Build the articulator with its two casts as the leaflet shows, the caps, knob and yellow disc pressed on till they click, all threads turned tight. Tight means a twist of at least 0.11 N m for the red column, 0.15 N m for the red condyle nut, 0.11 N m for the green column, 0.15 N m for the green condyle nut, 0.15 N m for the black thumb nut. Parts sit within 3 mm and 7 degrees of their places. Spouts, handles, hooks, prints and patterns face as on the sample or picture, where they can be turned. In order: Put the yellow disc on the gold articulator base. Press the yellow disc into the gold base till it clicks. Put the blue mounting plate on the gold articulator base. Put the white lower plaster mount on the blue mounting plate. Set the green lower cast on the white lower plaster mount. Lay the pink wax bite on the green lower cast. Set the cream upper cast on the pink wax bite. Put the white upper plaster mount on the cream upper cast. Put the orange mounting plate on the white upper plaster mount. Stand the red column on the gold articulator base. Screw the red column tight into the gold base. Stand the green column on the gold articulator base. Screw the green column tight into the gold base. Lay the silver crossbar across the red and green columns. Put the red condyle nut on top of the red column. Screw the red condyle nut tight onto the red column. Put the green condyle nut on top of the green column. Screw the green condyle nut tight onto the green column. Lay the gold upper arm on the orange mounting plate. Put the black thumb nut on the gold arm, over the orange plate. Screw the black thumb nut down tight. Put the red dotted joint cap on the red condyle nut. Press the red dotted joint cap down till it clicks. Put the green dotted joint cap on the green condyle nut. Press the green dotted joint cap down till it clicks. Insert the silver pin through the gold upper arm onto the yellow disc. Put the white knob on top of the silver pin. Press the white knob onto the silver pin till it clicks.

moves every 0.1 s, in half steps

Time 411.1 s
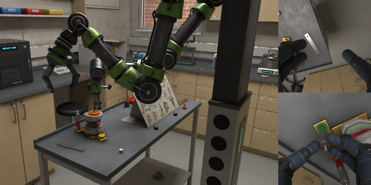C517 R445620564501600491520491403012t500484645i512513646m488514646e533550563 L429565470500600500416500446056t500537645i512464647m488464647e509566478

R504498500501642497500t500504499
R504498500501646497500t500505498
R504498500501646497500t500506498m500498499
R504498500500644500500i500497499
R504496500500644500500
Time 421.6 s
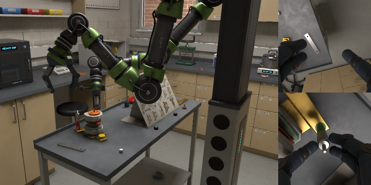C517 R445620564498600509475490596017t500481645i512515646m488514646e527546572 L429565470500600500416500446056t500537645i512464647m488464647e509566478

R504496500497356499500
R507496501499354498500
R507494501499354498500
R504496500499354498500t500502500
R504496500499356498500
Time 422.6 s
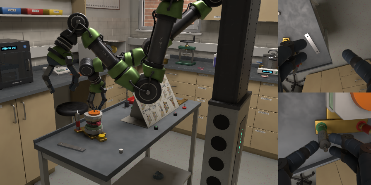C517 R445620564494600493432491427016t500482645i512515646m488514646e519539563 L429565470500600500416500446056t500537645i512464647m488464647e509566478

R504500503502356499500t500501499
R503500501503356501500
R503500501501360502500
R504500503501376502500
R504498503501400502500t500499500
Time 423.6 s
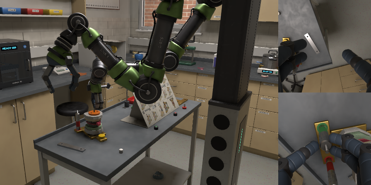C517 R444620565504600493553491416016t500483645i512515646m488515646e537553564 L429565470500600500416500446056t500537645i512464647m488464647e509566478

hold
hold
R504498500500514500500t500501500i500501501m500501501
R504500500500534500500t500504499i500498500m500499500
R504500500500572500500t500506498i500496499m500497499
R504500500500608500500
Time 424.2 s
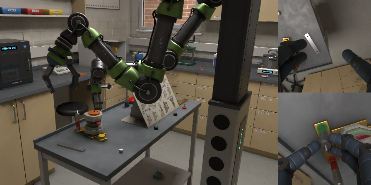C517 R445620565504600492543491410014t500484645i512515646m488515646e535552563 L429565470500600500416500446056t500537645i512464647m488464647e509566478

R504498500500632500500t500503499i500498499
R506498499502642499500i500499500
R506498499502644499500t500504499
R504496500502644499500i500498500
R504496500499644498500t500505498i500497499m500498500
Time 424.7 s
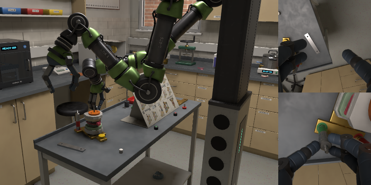C517 R445621565495600492450491414012t500485645i512514646m488514645e521541563 L429565470500600500416500446056t500537645i512464647m488464647e509566478

R504496500499644498500
R504498498499646498500
R504496498499646498500
R502496499498646501500
R502496499498646501500
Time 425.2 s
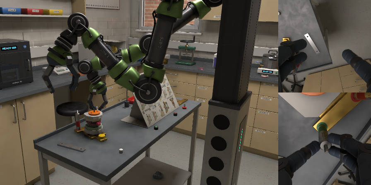C517 R445620564491600502401491512012t500485645i512513646m488513646e514533568 L429565470500600500416500446056t500537645i512464647m488464647e509566478

R502498499498646501500
R500498500498646501500
R500498500498646501500
R500498500496646502500
R498498501497646504500m500498499
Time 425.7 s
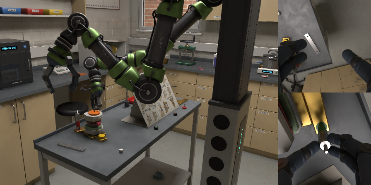C517 R445621564498600509462491592012t500484645i512513646m488513646e524544572 L429565470500600500416500446056t500537645i512464647m488464647e509566478

R499498503497646504500
R499498503499648503500
R500498504499648503500m500499500
R500498504500646504500
R500498504500642504500
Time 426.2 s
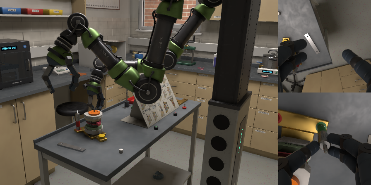C517 R445621564508599507563490577012t500484645i512513646m488512645e538554571 L429565470500600500416500446056t500537645i512464647m488464647e509566478

R500498504500624504500i500499500
R500496504500600504500
R502498504502562504500
R502498504502532504500t500507498
Rm500498499
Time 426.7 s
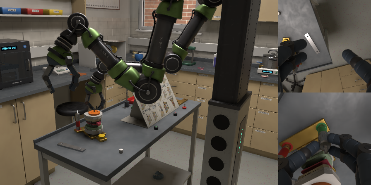C517 R444620564509600501597491522012t500484645i512512646m488513646e543557569 L429565470500600500416500446056t500537645i512464647m488464647e509566478

hold
hold
Ri500499499
R505498502501492502500t500503499m500498499
R505498502500480504500t500499500i500499500m500499500
R505498502498454505500t500498500i500502500m500502500
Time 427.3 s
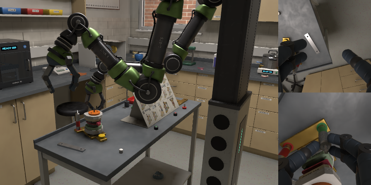C517 R444620564508600501597492524012t500484645i512513646m488513646e544557569 L429565470500600500416500446056t500537645i512464647m488464647e509566478

R505498502497420508500
R504498500497392508500i500502500
R504496500494378507500
R502494499495374504500
R500494500495374504500
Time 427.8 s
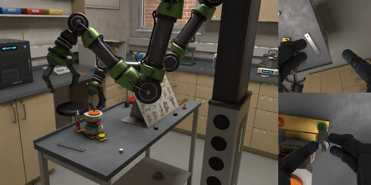C517 R445620564503600503556496583017t500481645i512514646m488515646e539555572 L429565470500600500416500446056t500537645i512464647m488464647e509566478

R502494499496372502500t500502499
R503496501498372501500t500502499
R503498501498372501500
R504500500500372500500
R504500500499382498500
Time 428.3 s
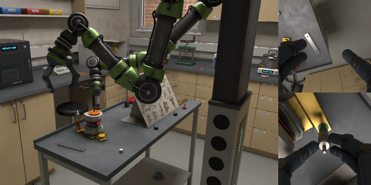C517 R445620564499600503475497597016t500482645i512514646m488515646e524543574 L429565470500600500416500446056t500537645i512464647m488464647e509566478

R506498499499402498500t500502500
R506496499499430498500
R506496499499460498500
hold
hold
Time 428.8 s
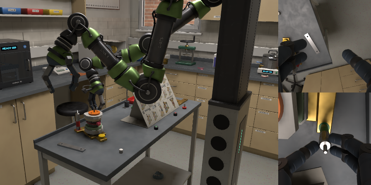C517 R445620564499600502426498567015t500483645i512515646m488515646e513532572 L429565470500600500416500446056t500537645i512464647m488464647e509566478

hold
hold
R503498501501506502500t500499501i500502501m500497501
R503498501501514502500t500498501
R504498500500524500500m500496501
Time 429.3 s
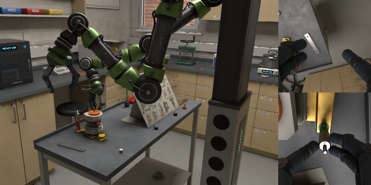C517 R445620564499600502428497570016t500482646i512516647m488513647e514533572 L429565470500600500416500446056t500537645i512464647m488464647e509566478

R504498500498536501500m500495500
R504498500498552501500m500494500
R504498500500568500500t500512496i500491497m500491496
R504498498500576500500t500523489i500482493m500483491
R504498498500578500500t500521491i500484494m500485492
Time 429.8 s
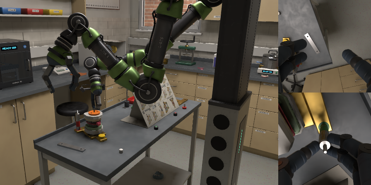C517 R445621564500600503459498591009t500485645i512512645m488509646e522541574 L429565470500600500416500446056t500537645i512464647m488464647e509566478

R502496499499570503500t500515493i500489496m500488494
R500496500499560503500t500518492i500487495m500486494
R500496500498552501500t500521490i500484493m500484492
R500496500500548500500t500524488i500482492m500481491
R501496502500538500500t500526485i500479490m500480489
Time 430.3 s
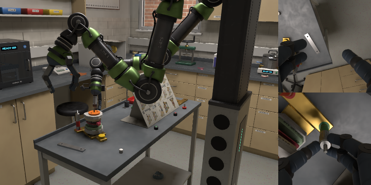C517 R445621564501600502506498600007t500486644i512512645m488507646e530549574 L429565470500600500416500446056t500537645i512464647m488464647e509566478

R503498501500490500500t500527485i500478490m500479489
Ri500478489
hold
Ri500477489m500481490
hold
R503498501500502500500t500528484i500476488
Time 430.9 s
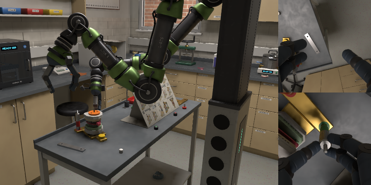C517 R445621564501600502499498600006t500486644i512512645m488506645e529548574 L429565470500600500416500446056t500537645i512464647m488464647e509566478

R503498501500514500500
R502498499498522501500
R502498499498518501500
hold
R503498501
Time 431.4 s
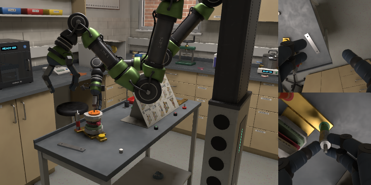C517 R445621564501600502509498600006t500486644i512512645m488507645e531549574 L429565470500600500416500446056t500537645i512464647m488464647e509566478

hold
hold
R503496501t500519491i500484493m500487494 L501514506504486498500
Rt500505498i500496499m500497499 L500534513508470494500
R503492501500502500500t500499500i500501500m500501500 L497570526517440490500
R503488501t500498500i500502500m500502500 L494600538525414488500
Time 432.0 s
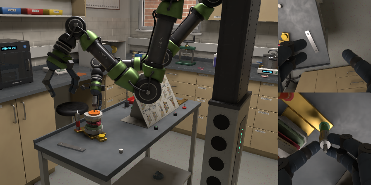C517 R445621564501600502509498600009t500484644i512514646m488508646e531550574 L429571472502600505426505433056t500537645i512464647m488464647e509566478

R503474501t500498500i500503500m500503500 L493622545533394489500
R504458503501502502500 L492630548539384493500
R513436514500508500500 L493628547541378498500
R529420529500516500500m500506500 L495622546539376504500
R553414557498532501500i500501500m500507500 L499608545535374508500
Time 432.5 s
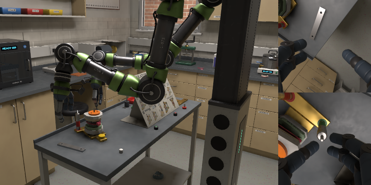C517 R446613565501600502512498599014t500483644i512516646m488511646e535552574 L426595482494595530490529405056t500537645i512464647m488464647e514567478

R575418580498546501500t500499501 L501596544530374508500
R590426599498556501500i500502501 L501582544524374509500
R597430605500560500500t500499501m500502501 L500572542519376507500
R598434606500562500500t500499500 L499564540512376503500
R596438607499564498500 L498558538509376500500
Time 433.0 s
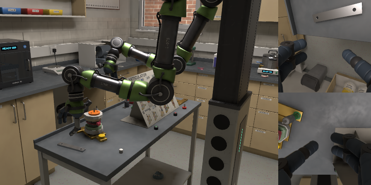C517 R464595585500600501549499587020t500481645i512518647m488518647e553561578 L425616492458588523569548446056t500537645i512464647m488464647e521568478

R596440607499564498500 L498552538506376495500
R597440609499564498500 L498546538506376489500
R601440607502564499500 L495540537508376479500
R601442607502564499500 L495536536512378470500
R604444604501564497500 L495534536518380463500
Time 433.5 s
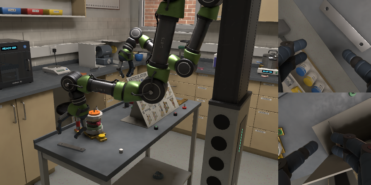C517 R484582608500600500584500555021t500481645i512518647m488518647e567565581 L423626500462592488588540525056t500537645i512464647m488464647e513567481

R605448603501566497500 L496532533525384460500
R611452601501568497500 L496528529531394463500
R616456596502570499500 L498526523534406469500
R621460594502570499500 L499520516530428479500
R625464592502570499500 L501514511521452488500
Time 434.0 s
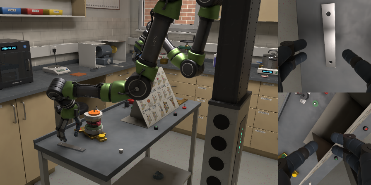C517 R507572629500600500600500508021t500481645i512518647m488518647e575566581 L423633506496600492551508585056t500537645i512464647m488464647e501564481

R625468594502570499500 L503506505513474494500
R625470592500570500500
R615476585502566499500
R602480576502558499500
R578488558502544499500
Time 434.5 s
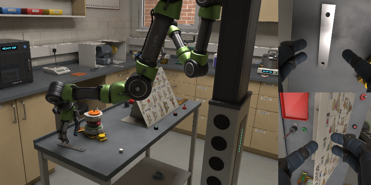C517 R532566648500600500592500460021t500481645i512518647m488518647e579566583 L423634507500600498541502591056t500537645i512464647m488464647e501564481

R555492538502530499500
R532496521502516499500
hold
hold
hold
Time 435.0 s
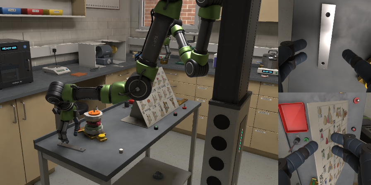C517 R539565653500600500585500448021t500481645i512518647m488518647e580566584 L423634507499600498541502591056t500537645i512464647m488464647e501564481

hold
hold
hold
R501500497
hold
hold
R501500497
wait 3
L502504499t500495500i500505500m500505500
L502512499
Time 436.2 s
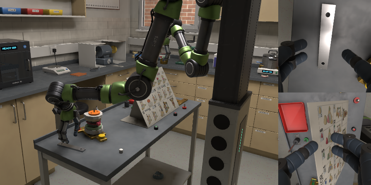C517 R538565653500600501586500448021t500481645i512518647m488518647e580566584 L423634507499600498541502591055t500537645i512464647m488465647e501564481

L504526498t500495500i500505500m500505500
L504536498501498502500t500495500i500505500m500505500
L504542498t500495500i500505500m500505500
L504540498t500495500i500505500m500505500
L502530499t500495500i500505500m500505500
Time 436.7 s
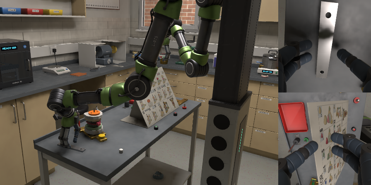C517 R538565653500600501586500448021t500481645i512518647m488518647e580566584 L423642507499600498541502591038t500528645i512473647m488473647e500564481

L501520497t500495500i500505500m500505500
L502510499t500495500i500505500m500505500
L502504499t500495500i500505500m500505500
Lt500495500i500505500m500505500
L502500499t500495500i500505500m500505500
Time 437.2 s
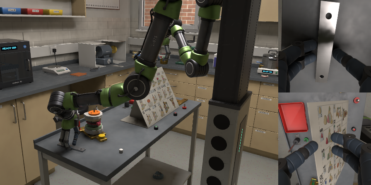C517 R538565653500600501586500448021t500481645i512518647m488518647e580566584 L423644507499600498541502591024t500521645i512480647m488480647e499564481

Lt500495500i500505500m500505500
Lt500495500i500505500m500505500
Lt500496499i500504499m500503499
Lt500488495i500510496m500510496
Lt500480490i500516493m500516493
Lt500478489i500517493m500518493
Lt500481492m500516494
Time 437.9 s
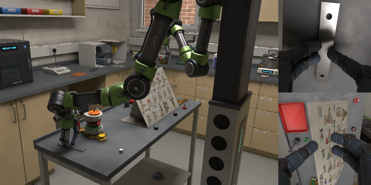C517 R538565653500600501586500448021t500481645i512518647m488518647e580566584 L423643507498600498541502591009t500513643i512487645m488487645e499564481

Lt500487494i500511496m500510496
L504502498m500511496
L504500498t500486494i500512496m500512496
L504490498t500485493i500512495
L504476500t500484493i500513495m500513495
R504498498500502500500 L507452510499496498500
R504498498 L512426525501490497500
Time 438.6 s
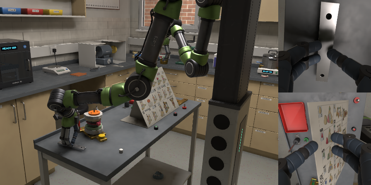C517 R538565653500600501585500448021t500481645i512518647m488518647e580566584 L424640508499600498540502592008t500512643i512487645m488487645e501564481

L519406542500484496500
L525396554500478496500
L528392564499472494500
L531394572501468493500
L530400579501458493500
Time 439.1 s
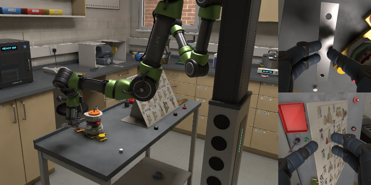C517 R538565653500600500585500447021t500481645i512518647m488518647e580566584 L428619519503600498524502597008t500512643i512487645m488487645e506566482

L530408588502448495500
L527426596501432497500
L521448603499418503500
L516472601498410505500
L513494593497412508500
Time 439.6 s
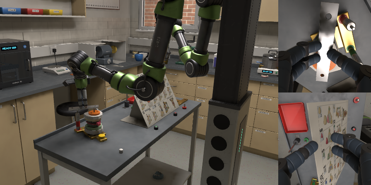C517 R538565653500600500585500447021t500481645i512518647m488518647e580566584 L433605539504600498474503597008t500512643i512487645m488487645e511566485

L510506573499426507500
L508512551498448505500
L505510529500468504500
L503506512499484503500
hold
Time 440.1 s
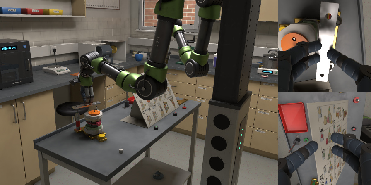C517 R538565653500600500585500447021t500481645i512518647m488518647e580566584 L434607550501600498441503580008t500512643i512487645m488487645e513566487

hold
L502498499
hold
hold
hold
L501498497
L499498498
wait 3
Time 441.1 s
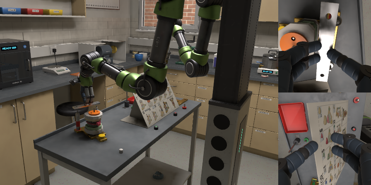C517 R538565653500600500585500447021t500481645i512518647m488518647e580566584 L434607551501600497440503580008t500512643i512487645m488487645e513566487

L500502504
L501504511499500498500
L499510521497500499500
L497514526496500497500
L498516523
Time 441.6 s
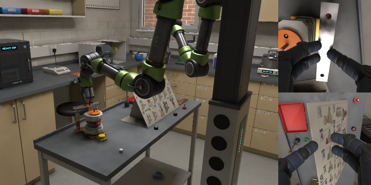C517 R538565653500600500585500447021t500481645i512518647m488518647e580566584 L434609554502600496440505580008t500512643i512487645m488487645e511566489

L499516516
L501518506
L501524502
L501526497
L501524497
